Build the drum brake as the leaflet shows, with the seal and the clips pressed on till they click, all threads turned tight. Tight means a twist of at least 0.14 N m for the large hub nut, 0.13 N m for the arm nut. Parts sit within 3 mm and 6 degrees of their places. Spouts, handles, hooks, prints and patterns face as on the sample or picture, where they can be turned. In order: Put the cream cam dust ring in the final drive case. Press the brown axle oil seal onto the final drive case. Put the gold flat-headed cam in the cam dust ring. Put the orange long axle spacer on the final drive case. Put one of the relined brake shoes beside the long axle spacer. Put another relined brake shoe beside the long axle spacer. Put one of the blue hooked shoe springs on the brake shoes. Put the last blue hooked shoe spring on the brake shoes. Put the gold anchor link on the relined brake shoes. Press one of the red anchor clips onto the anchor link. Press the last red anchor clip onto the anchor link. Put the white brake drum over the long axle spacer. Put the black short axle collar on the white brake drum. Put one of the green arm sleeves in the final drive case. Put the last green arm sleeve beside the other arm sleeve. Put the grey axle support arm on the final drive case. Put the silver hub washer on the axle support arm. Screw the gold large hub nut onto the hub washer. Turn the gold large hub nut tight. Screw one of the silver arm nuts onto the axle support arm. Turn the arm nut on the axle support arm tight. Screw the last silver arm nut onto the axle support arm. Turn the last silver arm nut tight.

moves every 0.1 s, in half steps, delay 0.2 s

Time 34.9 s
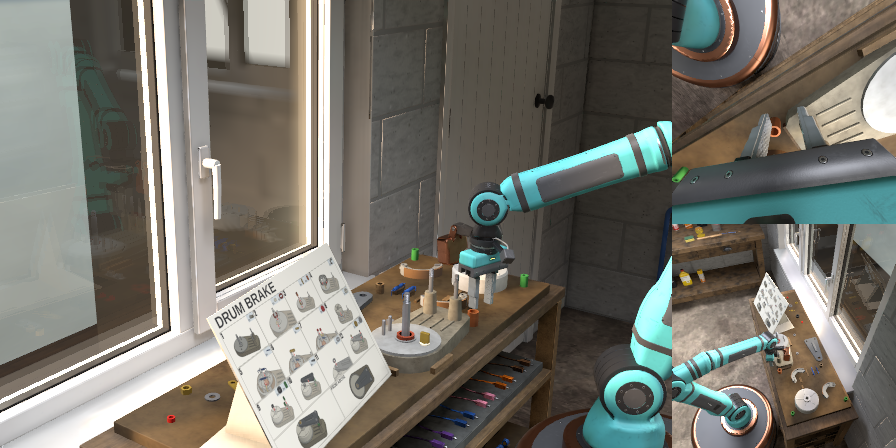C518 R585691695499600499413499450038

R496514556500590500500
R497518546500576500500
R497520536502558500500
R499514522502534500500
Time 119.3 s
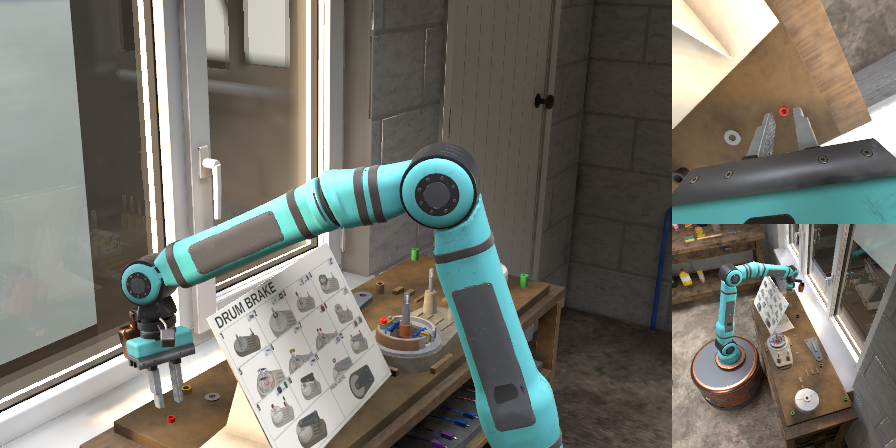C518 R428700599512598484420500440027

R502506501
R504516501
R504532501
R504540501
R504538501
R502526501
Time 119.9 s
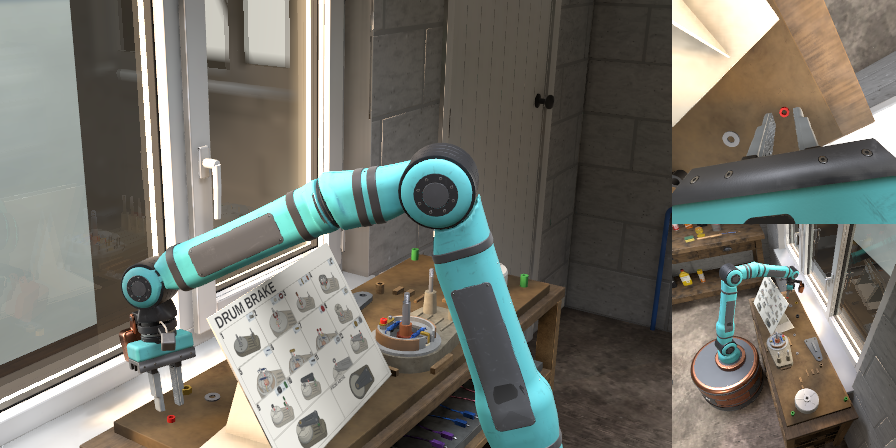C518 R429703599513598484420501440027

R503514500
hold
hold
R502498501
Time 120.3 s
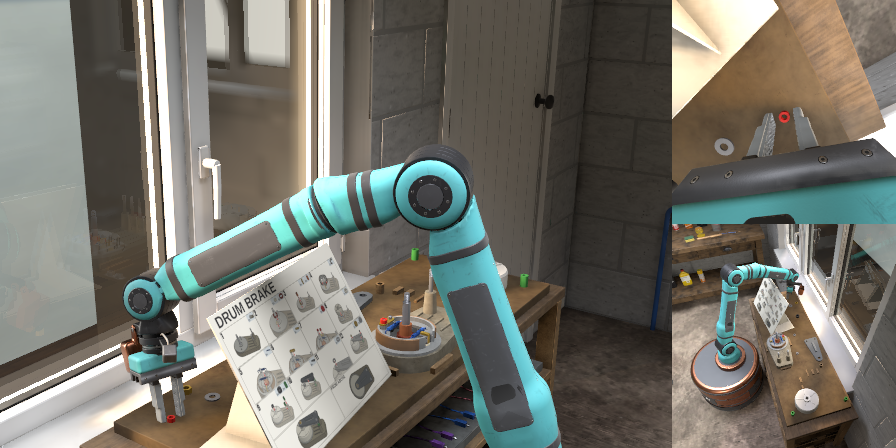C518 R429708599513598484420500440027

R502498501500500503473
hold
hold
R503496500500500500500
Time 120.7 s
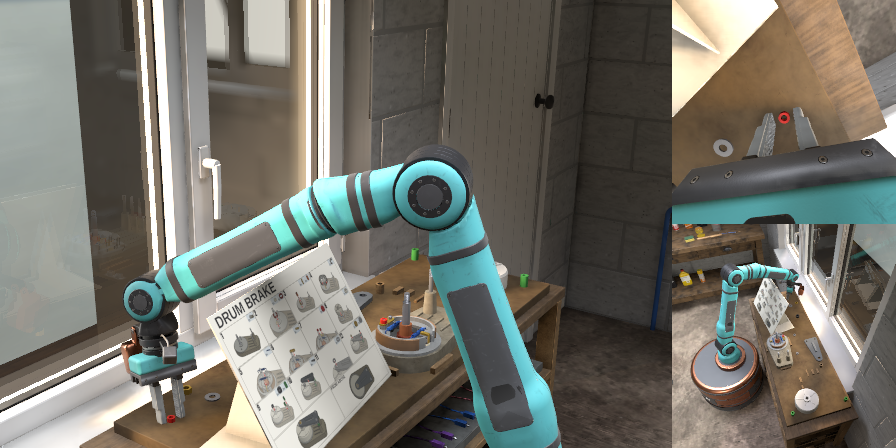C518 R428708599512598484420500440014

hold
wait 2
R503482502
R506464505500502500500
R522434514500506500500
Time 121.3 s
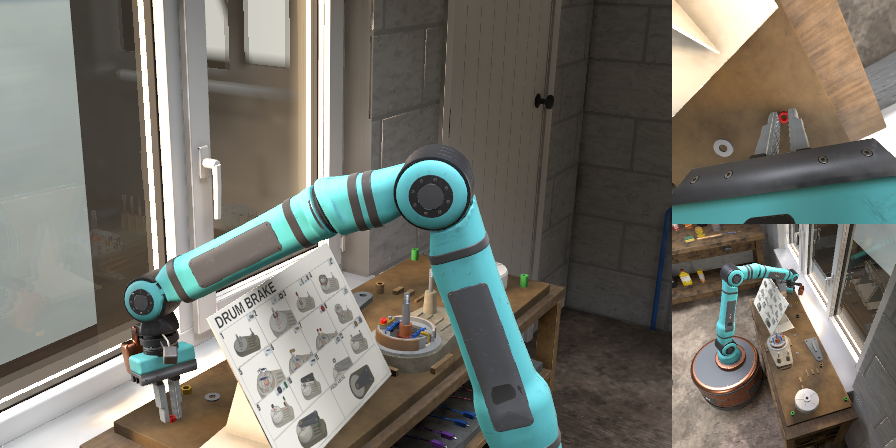C518 R429708599512598484420500440014

R539412528500510500500
R560394543500516500500
R576388553500520500500
R584386558500524500500
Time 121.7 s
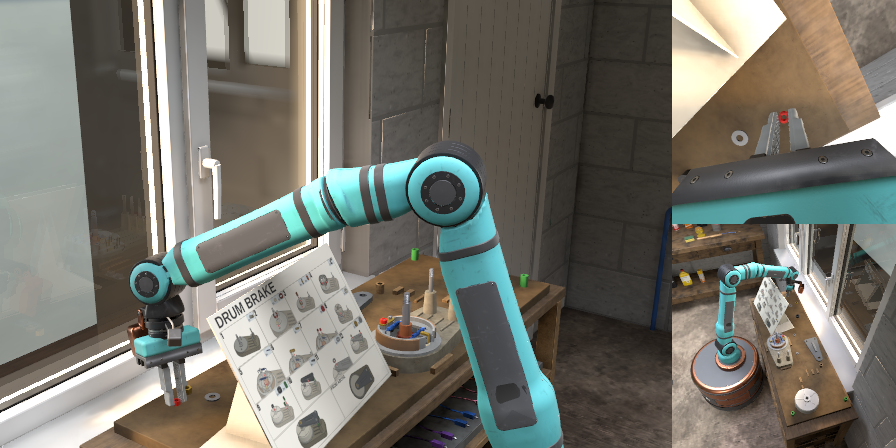C518 R435694604511598483416500445014

R587386561500524500500
R588388563500524500500
R588388563501524498500
R590388562501524498500
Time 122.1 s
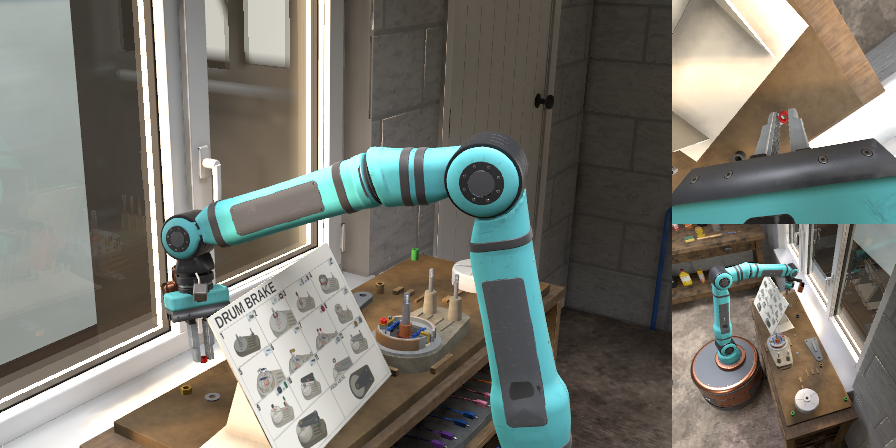C518 R446678612508598482411499455014

R588388562501524498500
R589386562500524500500
R589388563500524500500
R591388562500524500500
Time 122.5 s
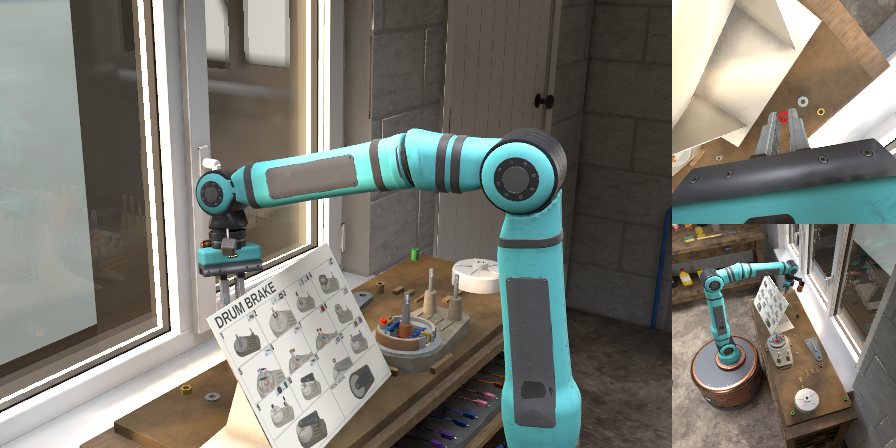C518 R462659624506598481405500469014

R589388562501524498500
R592398565501526498500
R598412569500526498500
R607440575500530500500
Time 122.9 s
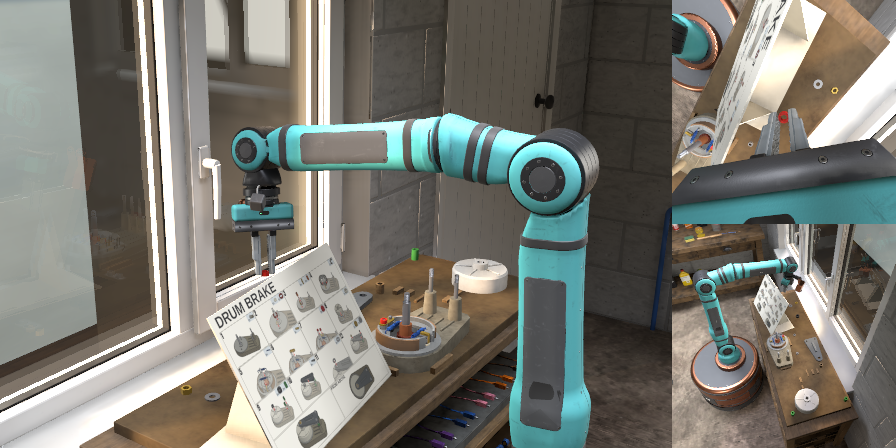C518 R474644632503598480402500481014

R616464580500532500500
R620486586500534500500
R622504586502534498500
R615530584502532498500
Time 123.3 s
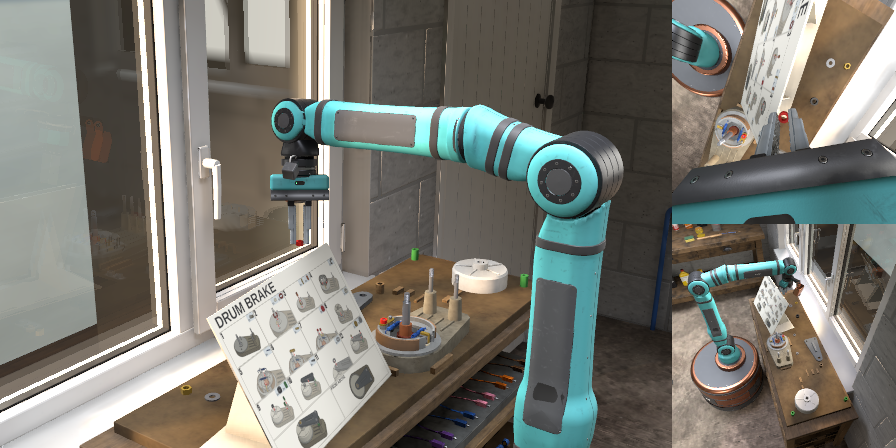C518 R491636645500598479400499498014

R607556576502530498500
R594584568502526498500
R585604562502524500500
R579618558502522500500
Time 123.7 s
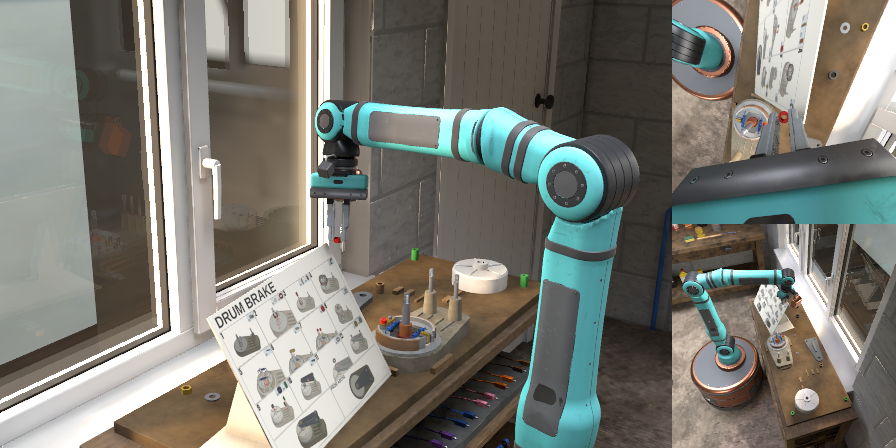C518 R508643658497598480401500515014

R576624554502522500500
R576626552502520500500
R574626552502520500500
R572624551501520498500
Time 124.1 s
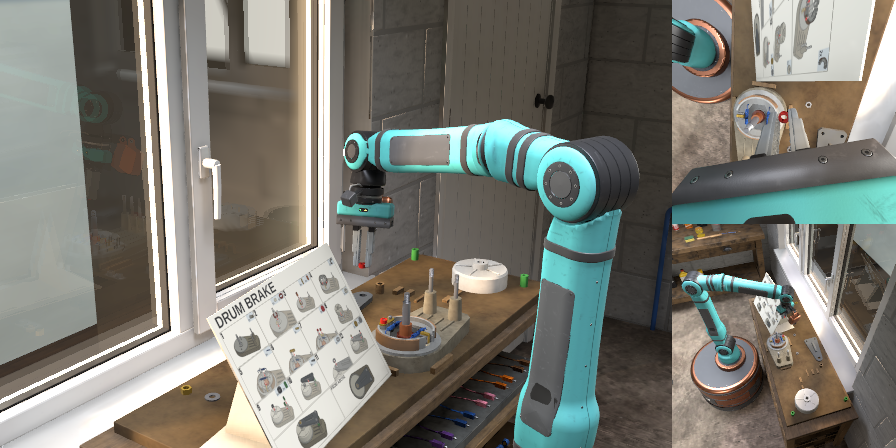C518 R521662667494598481404500527014

R569618549501520498500
R555600539502516499500
R539576526
R522546513500506500500
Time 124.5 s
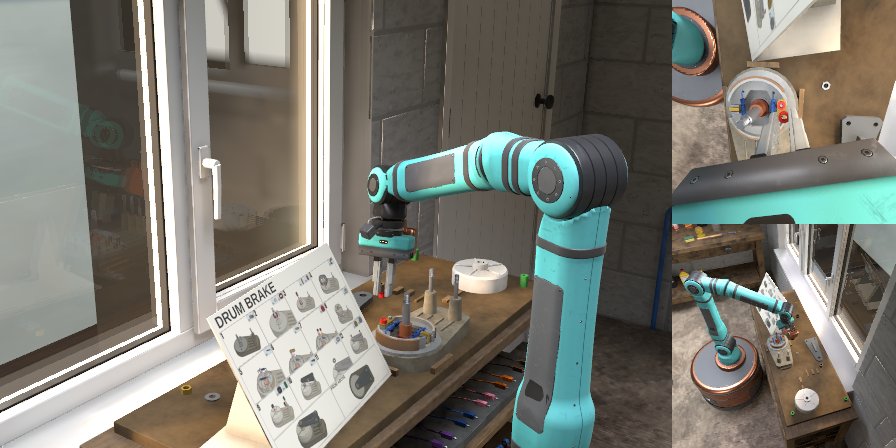C518 R532682675492598481407500538014

hold
R504506500
hold
hold
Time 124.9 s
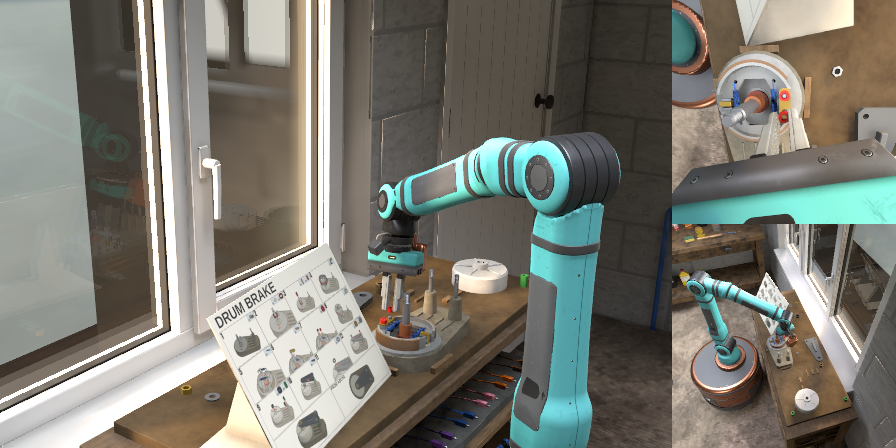C518 R534687677492598481408500540014

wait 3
R498498496
hold
R498498496
hold
hold
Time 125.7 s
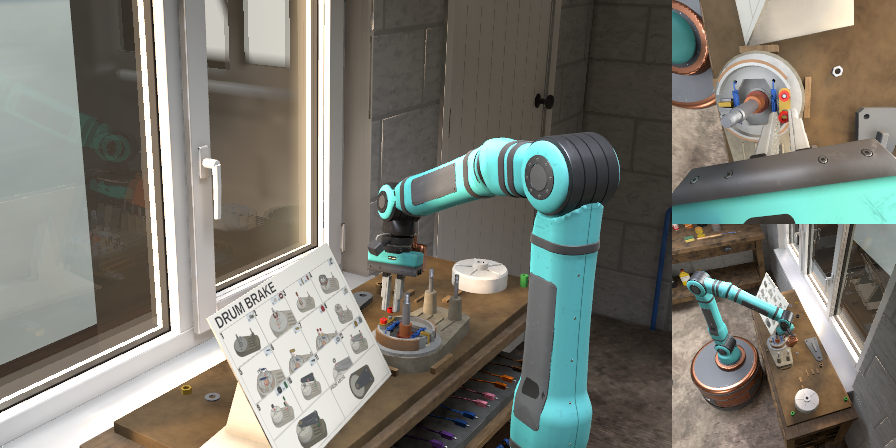C518 R534687676492598481408500540014

R499500498
R499504498
R499510498
R499514498
R501518497
R501520497
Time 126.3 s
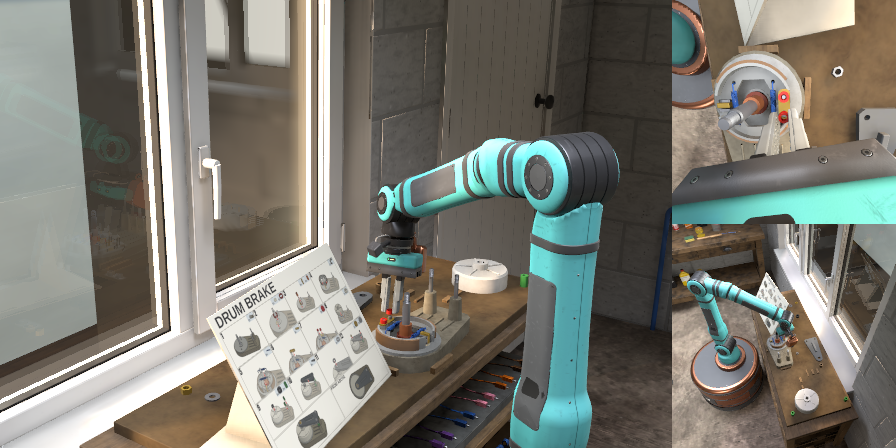C518 R534688676492598481408500540014

R501520497
R499522498
R499518498
R499520498
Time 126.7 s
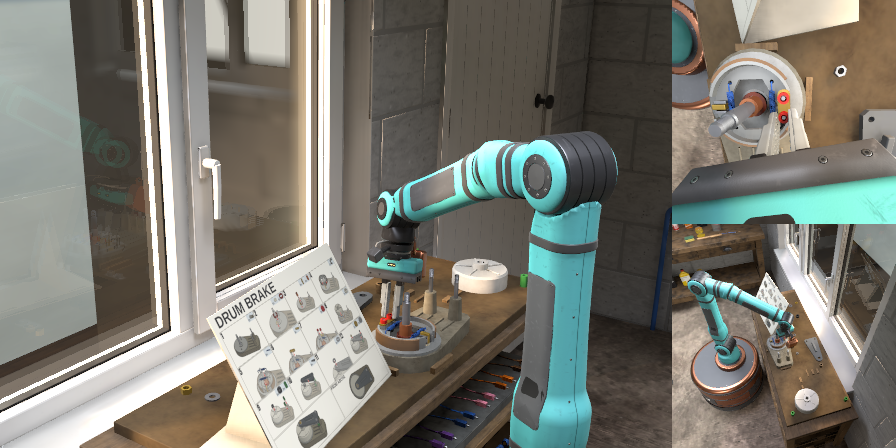C518 R534691676492598481408500540014

hold
hold
hold
R499514498
R499508498
R499502498
R499496498
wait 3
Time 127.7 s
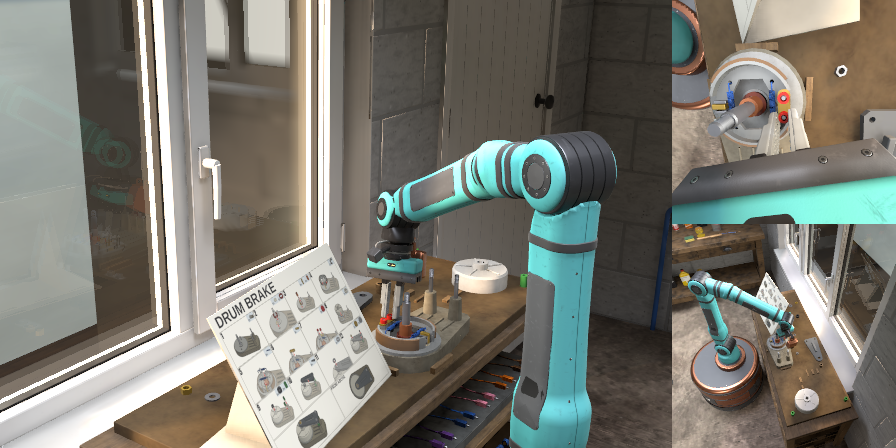C518 R534691676493598481408501539014

R501498497500500500500
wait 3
R501498497500500500510
R501498497500500500508
hold
hold
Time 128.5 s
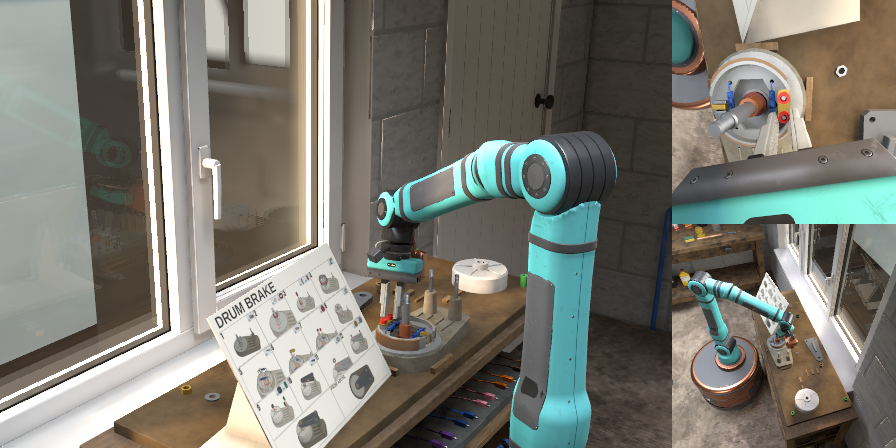C518 R534691676493598481408501539022

R499496498
R499484498
R499468498503500501500
R499442498
R500416500
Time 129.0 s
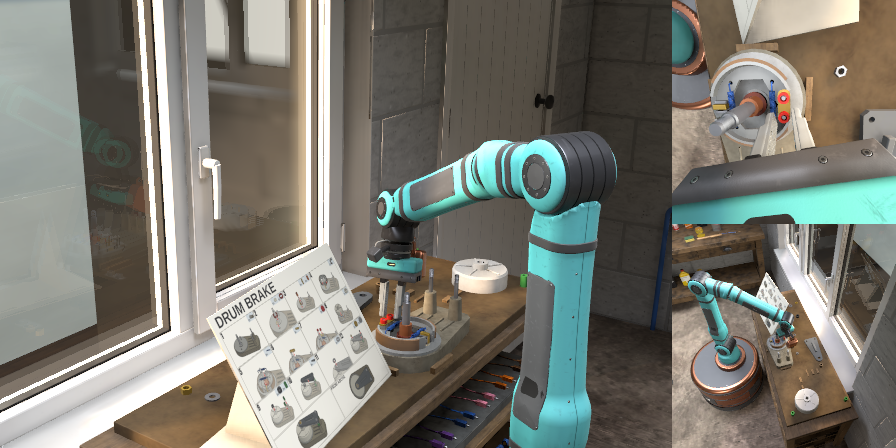C518 R534689676493598481408501540022

R505404507
R515404520502502499530
R534426546502504499500
R554452577504508498500
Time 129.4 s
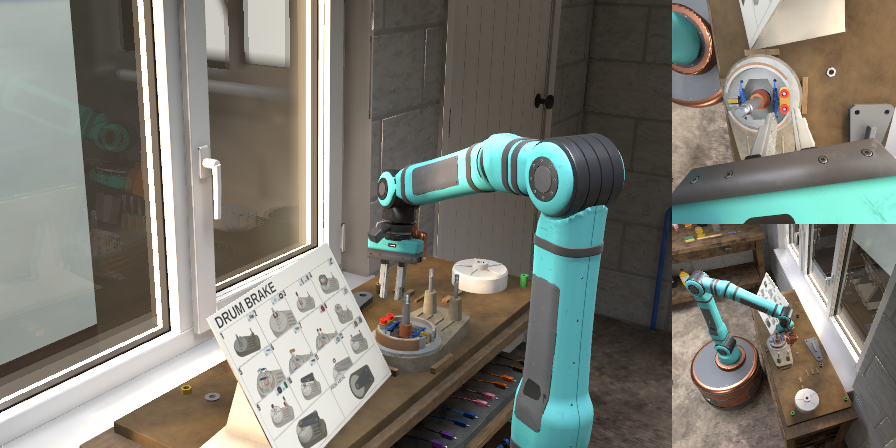C518 R534676677492598482408500540034

R572476602506510498500
R582490617507512497500
R587496623507512497500
R589502626506512495500
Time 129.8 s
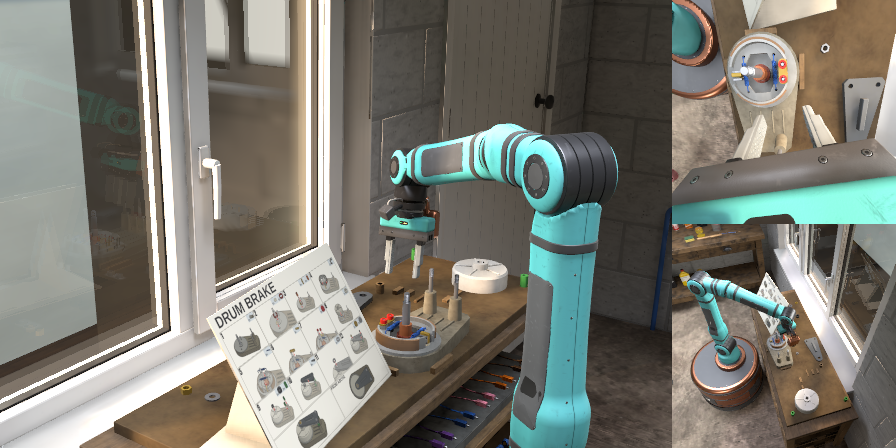C518 R545670694492599485411500545052

R590510627506512495500
R591516626508512494500
R588524625509512495500
R589530624509512495500
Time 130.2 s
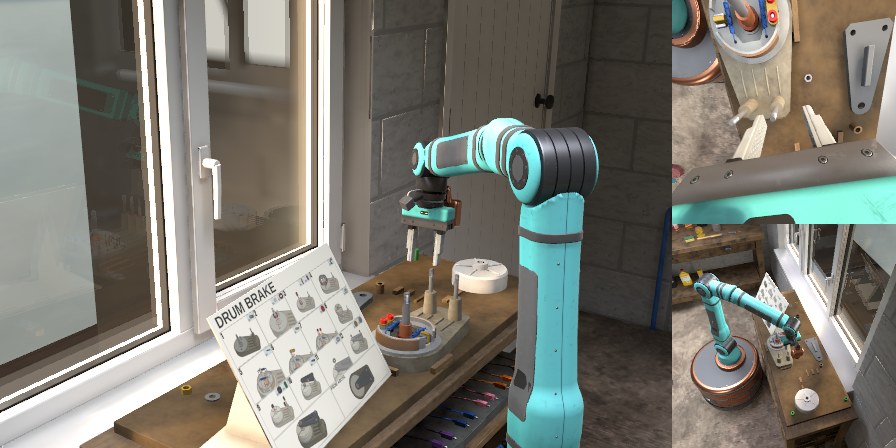C518 R557671712493599488413500550052

R587534625509512495500
R588536624509512495500
R588536624508512495500
R589536624507512496500
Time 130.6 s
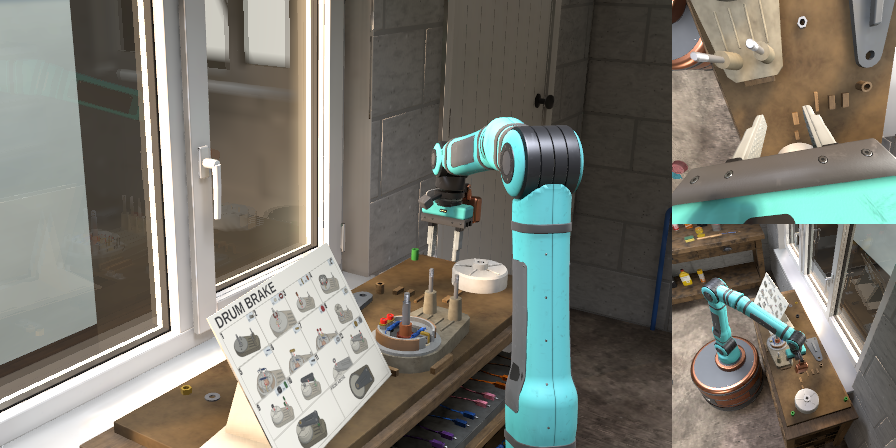C518 R571676732495600493417500556052

R588536624507512495500
R588536624507512495500
R585536622508512494500
R583534618508510494500
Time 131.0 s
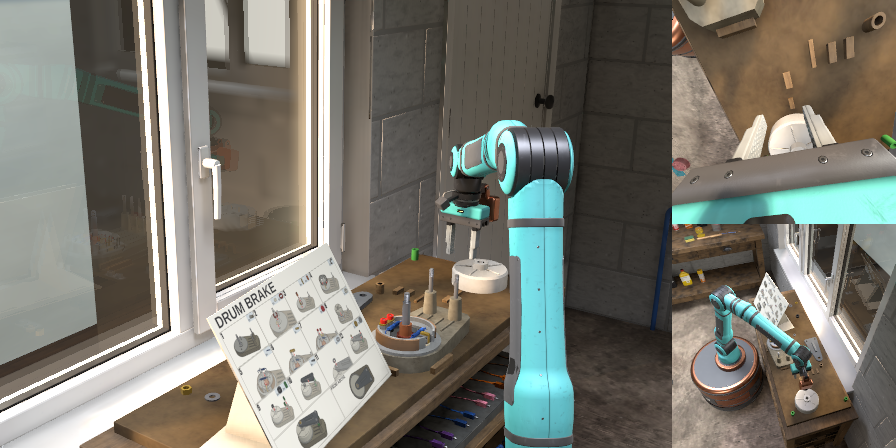C518 R587683754497600496421500562052

R571528599506510495500
R556522578505508496500
R535512549
hold
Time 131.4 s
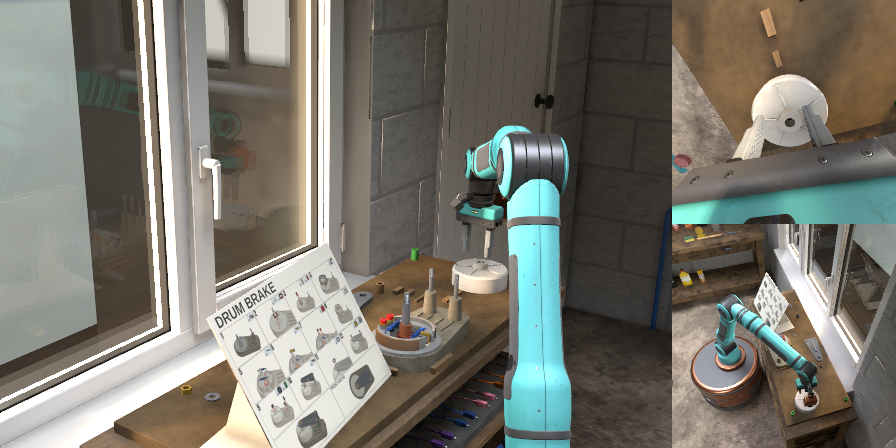C518 R597688769499600499424500565052

hold
hold
hold
R500506497
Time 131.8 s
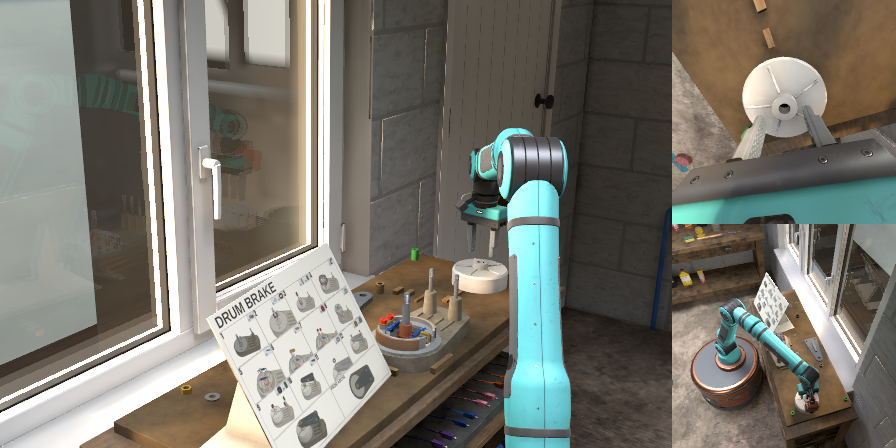C518 R599688772500600500425500566052

R497516497
R497530497
R497538497
R499536496
R499526496
